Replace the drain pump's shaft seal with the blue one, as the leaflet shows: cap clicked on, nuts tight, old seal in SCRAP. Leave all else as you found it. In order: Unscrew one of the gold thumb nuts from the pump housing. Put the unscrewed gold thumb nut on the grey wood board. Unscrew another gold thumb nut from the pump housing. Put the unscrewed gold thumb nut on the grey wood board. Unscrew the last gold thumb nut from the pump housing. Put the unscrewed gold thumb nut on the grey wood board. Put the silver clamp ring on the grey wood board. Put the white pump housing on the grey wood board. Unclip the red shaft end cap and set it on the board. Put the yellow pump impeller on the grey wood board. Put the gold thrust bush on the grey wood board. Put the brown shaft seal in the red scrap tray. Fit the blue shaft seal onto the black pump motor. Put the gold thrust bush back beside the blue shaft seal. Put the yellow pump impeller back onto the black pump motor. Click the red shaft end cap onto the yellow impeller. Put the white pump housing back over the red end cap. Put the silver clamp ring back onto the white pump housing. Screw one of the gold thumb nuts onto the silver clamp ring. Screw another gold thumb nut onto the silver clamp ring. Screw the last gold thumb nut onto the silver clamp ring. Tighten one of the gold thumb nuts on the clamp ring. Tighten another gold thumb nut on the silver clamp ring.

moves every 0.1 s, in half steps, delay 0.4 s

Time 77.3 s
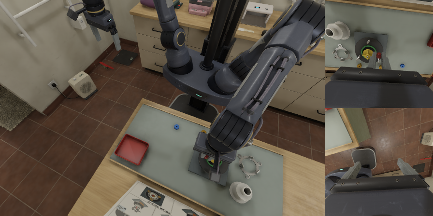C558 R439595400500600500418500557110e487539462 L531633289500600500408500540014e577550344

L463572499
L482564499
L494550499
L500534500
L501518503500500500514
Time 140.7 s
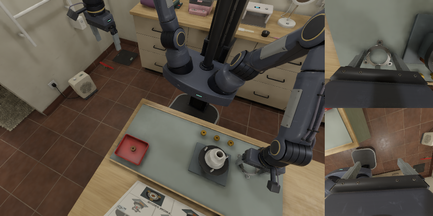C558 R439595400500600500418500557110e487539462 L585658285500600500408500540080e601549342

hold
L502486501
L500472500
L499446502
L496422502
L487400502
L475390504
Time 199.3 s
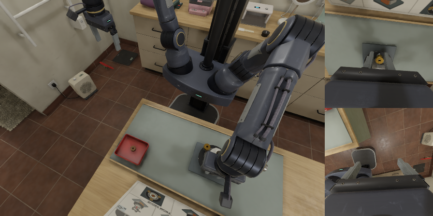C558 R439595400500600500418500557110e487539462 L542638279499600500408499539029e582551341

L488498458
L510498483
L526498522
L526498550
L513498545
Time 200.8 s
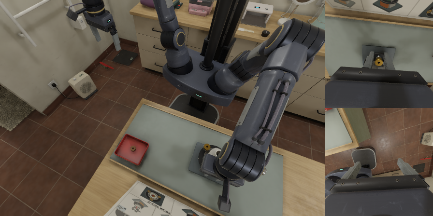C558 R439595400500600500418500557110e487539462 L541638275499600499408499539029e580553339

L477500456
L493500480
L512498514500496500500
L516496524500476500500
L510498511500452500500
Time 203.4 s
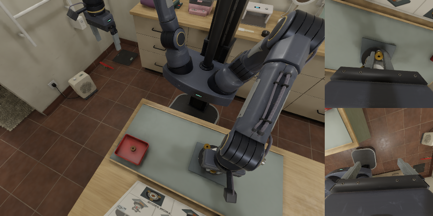C558 R439595400500600500418500557110e487539462 L542638279500600500404500529024e581551341

L502498501500526500500
L502498501500536500500
L502498501499542502500
L502498501499542502500
L501498503500542500500
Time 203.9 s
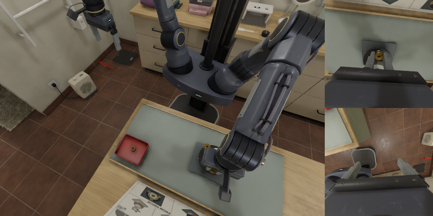C558 R439595400500600500418500557110e487539462 L542638279500600500412500548023e582551341

L501498503500542500500
L502498501500494500500
hold
hold
hold
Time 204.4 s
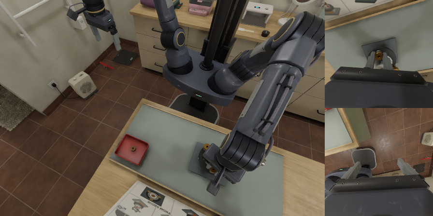C558 R439595400500600500418500557110e487539462 L542638279500600500432500574022e584552340

hold
L502498501500498500511
hold
hold
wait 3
L501484503
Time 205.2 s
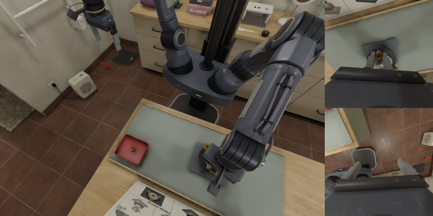C558 R439595400500600500418500557110e487539462 L542638279500600500426500567028e583552340

L501468503500496500500
L501456503499472502500
L501454505499448502500
L500452512500434500500
L499456518501434498500
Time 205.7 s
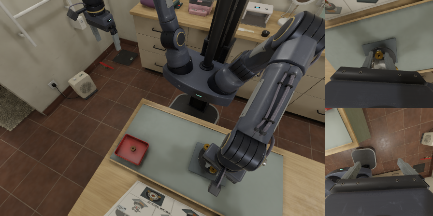C558 R439595400500600500418500557110e487539462 L542635279500600500424500565033e584551341

L499462525500434500500
L499468534500434500500
L496480542500434500500
L493488547500432500500
L496502546500432500500
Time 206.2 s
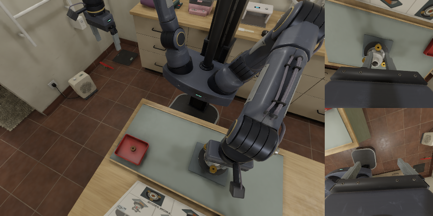C558 R439595400500600500418500557110e487539462 L541623282500600500401500516033e584547347

L497510545500432500500
L498524538500432500500
L498532531500432500500
L498540520502434501500
L500540512500438500500
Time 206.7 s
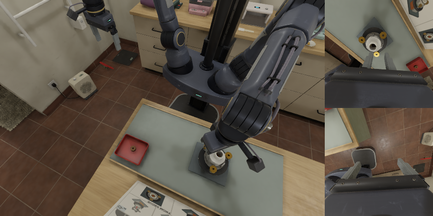C558 R439595400500600500418500557110e487539462 L540622294500600499410500456033e585542355

L501532505500450500500
L502522504500468500500
L501510503499484502500
L501502503
L502498501500500500500
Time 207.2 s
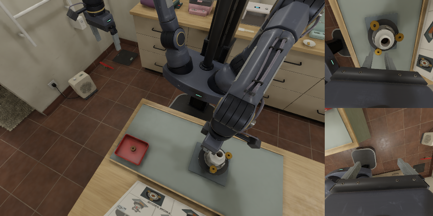C558 R439595400500600500418500557110e487539462 L539631298501600500448500415033e581542357

hold
hold
L503512502
L503524502
L502524501
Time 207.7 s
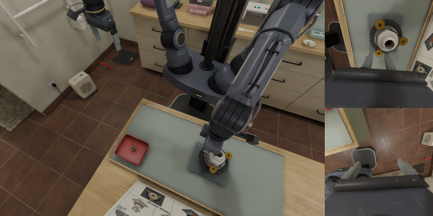C558 R439595400500600500418500557110e487539462 L539633299501600500454500411033e580542357

L502516501
L502510501
hold
hold
L502498501500500500477
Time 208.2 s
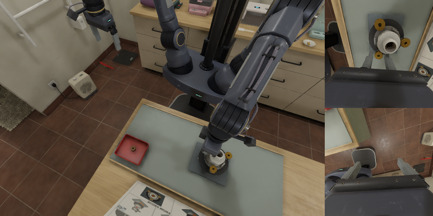C558 R439595400500600500418500557110e487539462 L539637299501600500454500411033e579543356

hold
hold
hold
hold
hold
hold
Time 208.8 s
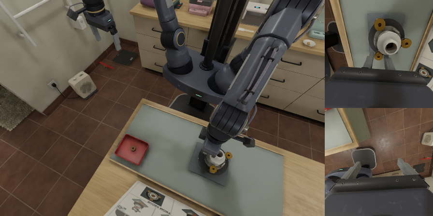C558 R439595400500600500418500557110e487539462 L539638299501600500454500411023e579543356

hold
L502498501499516502500
L502498501499534502500
L502498501500542500500
L502498501500544500500
L502498501500492500500
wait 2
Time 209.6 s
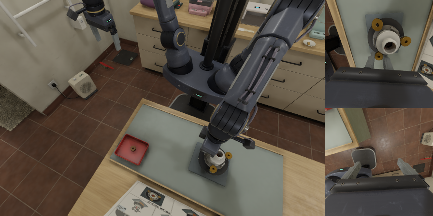C558 R439595400500600500418500557110e487539462 L539638299500600500442500418023e580543355

hold
hold
L501498503499500502511
hold
L501498503500500500500
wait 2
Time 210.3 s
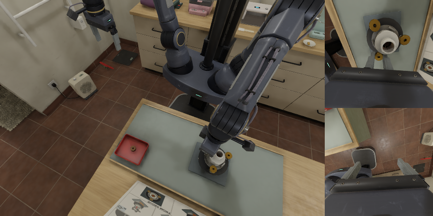C558 R439595400500600500418500557110e487539462 L540638299500600500442500418022e580543355

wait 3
L502500501
hold
hold
L503500499
hold
hold
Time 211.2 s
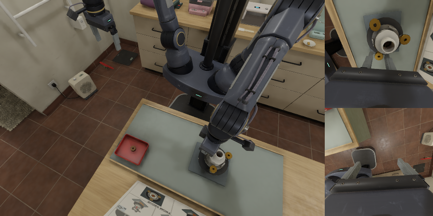C558 R439595400500600500418500557110e487539462 L539638299500600500442500418033e580543356

L501496503500502500500
L501482503499516502500
L502464501501532503500
L503446502502548501500
L503436502500560500500
L508430507500566500500
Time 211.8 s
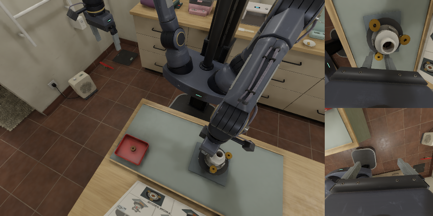C558 R439595400500600500418500557110e487539462 L539637299500600499438500421033e581543356

L515432511500566500527
L527438518500566500500
L536444526500566500500
L542452531500566500500
L545458534500566500500
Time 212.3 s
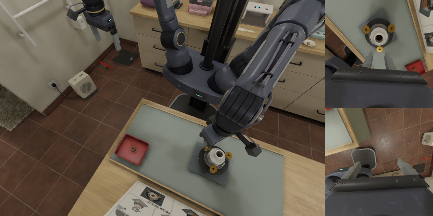C558 R439595400500600500418500557110e487539462 L541621300499600500407499463033e589541358

L545464531501560498500
L539468528501552498500
L527478521500536500500
L517486515500522500500
L508494507500512500500
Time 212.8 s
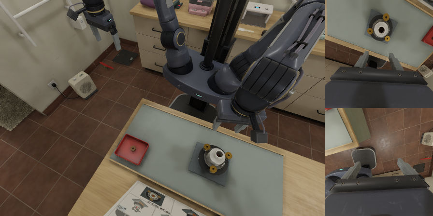C558 R439595400500600500418500557110e487539462 L551608307499600500402499522060e604538365

hold
hold
L503498502
hold
hold
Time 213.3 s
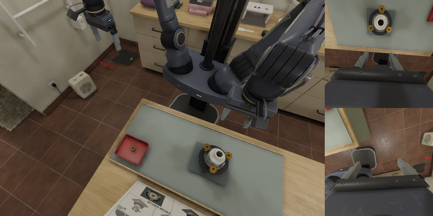C558 R439595400500600500418500557110e487539462 L555605310499600500409499541060e608538367

hold
hold
hold
hold
hold
hold
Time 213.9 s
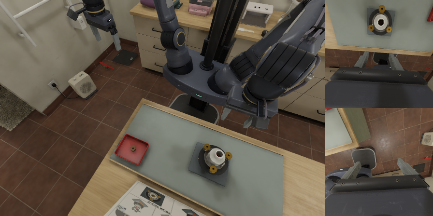C558 R439595400500600500418500557110e487539462 L556605310499600500409499541060e608538367

hold
hold
hold
hold
hold
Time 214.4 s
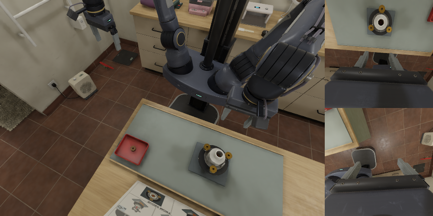C558 R439595400500600500418500557110e487539462 L556605310500600500409499541060e608538367

done
